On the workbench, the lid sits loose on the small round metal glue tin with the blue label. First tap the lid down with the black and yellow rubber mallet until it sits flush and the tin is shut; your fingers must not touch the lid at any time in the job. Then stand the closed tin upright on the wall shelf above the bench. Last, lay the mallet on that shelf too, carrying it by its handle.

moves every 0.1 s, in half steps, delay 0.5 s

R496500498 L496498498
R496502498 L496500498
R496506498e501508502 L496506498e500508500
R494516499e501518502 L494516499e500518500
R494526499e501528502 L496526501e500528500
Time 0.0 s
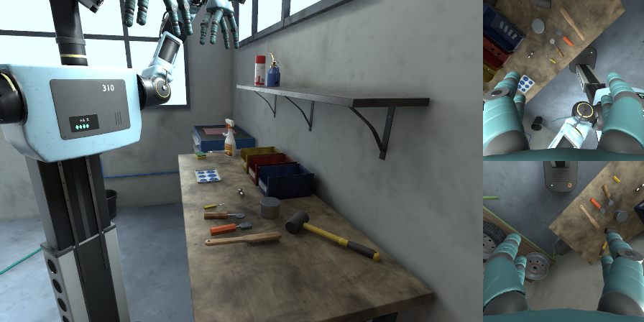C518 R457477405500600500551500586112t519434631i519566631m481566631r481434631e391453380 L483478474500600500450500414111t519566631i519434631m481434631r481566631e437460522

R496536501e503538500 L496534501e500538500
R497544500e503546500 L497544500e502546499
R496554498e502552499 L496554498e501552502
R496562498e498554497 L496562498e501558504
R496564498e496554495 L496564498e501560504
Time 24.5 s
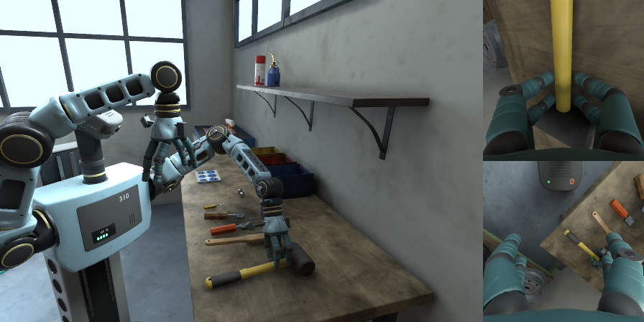C518 R457559405500600500551500586112t519434631i519566631m481566631r481434631e391535380 L530635414513587452478550584023t518521631i519481631m481481631r481522631e479561499

L497478500502500499500t500477489i500536481m500536481r500468482
L496444501t500470482i500543469m500544469r500458470e491488507
L492410509506502501500i500542470m500542470
L483388521510506503500
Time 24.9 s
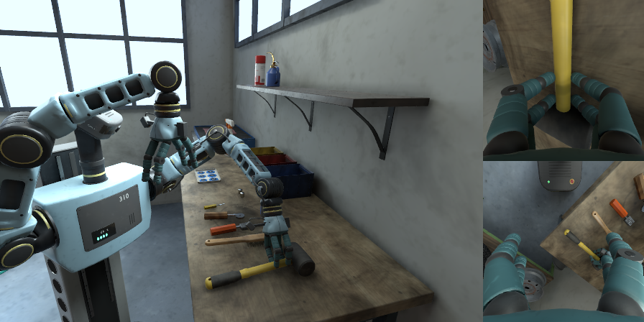C518 R457559405500600500551500586112t519434631i519566631m481566631r481434631e391535380 L530635414513587452478550584019t518517632i519481631m481481632r481518631e479561499

L472382542521514504500t500473485
L461386567532522505500
L452398591543528506500i500539472e474474518
L447412611551534506500e476482521
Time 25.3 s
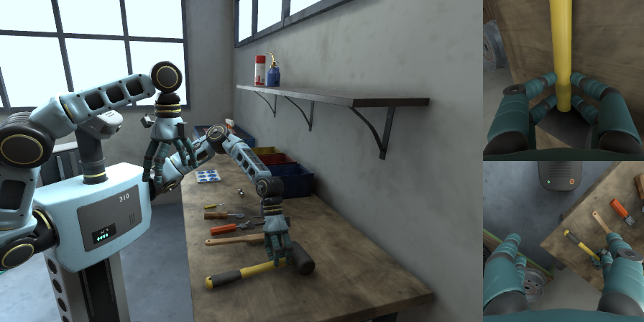C518 R457559405500600500551500586112t519434631i519566631m481566631r481434631e391535380 L530633414512587452478549584014t519515630i519484631m481485631r481516631e479560499

L448430625557538504500e481490525
L454452636562540502500e484496528
L461468641566542499500e484496528
L469482644567542495500
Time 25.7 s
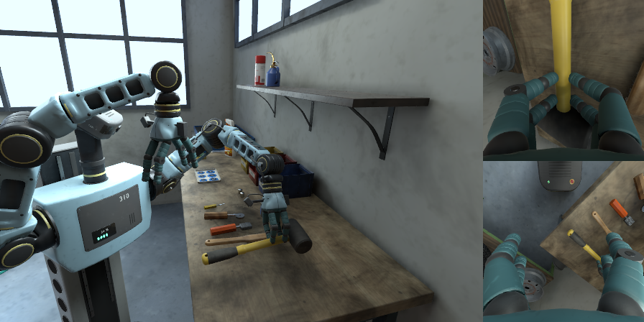C518 R457559405500600500551500586112t519434631i519566631m481566631r481434631e391534380 L527615421508591460483541590011t519514630i519486630m481485631r481515630e474555502

L476488644568542492500m500542468
L485492642568544487500
L494486637568544482500
L502476631565544479500
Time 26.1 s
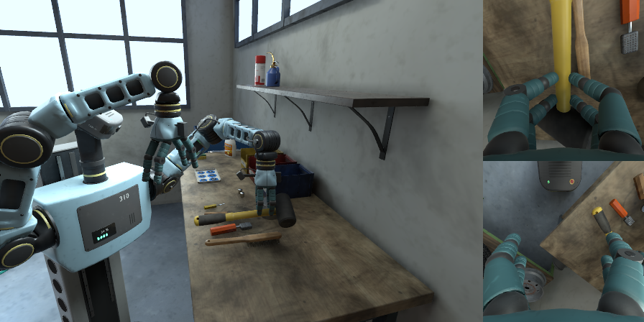C518 R457559405500600500551500586112t519434631i519566631m481566631r481434631e391534380 L519604440500599488501512599011t519514629i519486630m481484631r481515630e470553506

L508456623564544475500
L512436615562544472500
L516418604561544467500e432486543
L519406595558544464500r500461472e420482541
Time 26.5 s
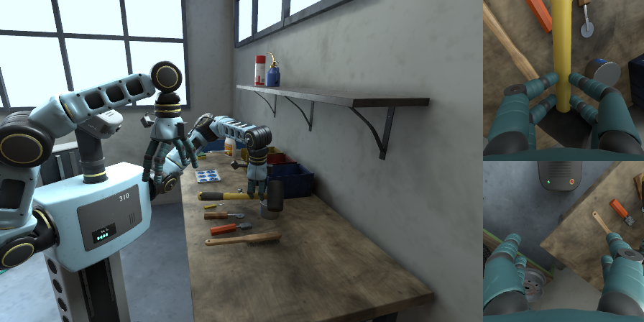C518 R457559405500600500551500586112t519434631i519566631m481566631r481434631e391534380 L515602465505597524524476594011t519513629i519486630m481484631r481515630e466552513

L516408579551540465500e421488539
L513420561542532469500
L508442539528522478500
L503466520t500475486m500543467r500461473
